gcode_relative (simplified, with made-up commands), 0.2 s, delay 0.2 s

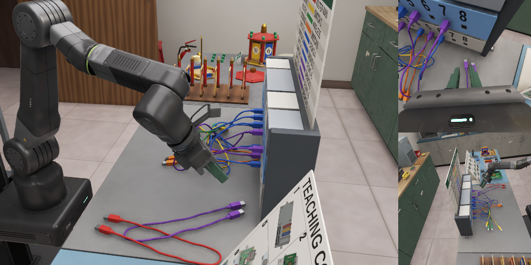R 648 -175 111, 54 27 -79, 45 -89 0, 23. Base. Camera 699 -855 591, -13 87 -48, 99 14 0

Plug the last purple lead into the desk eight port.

G91 G1 X10.6 Y5.4 Z-28.0
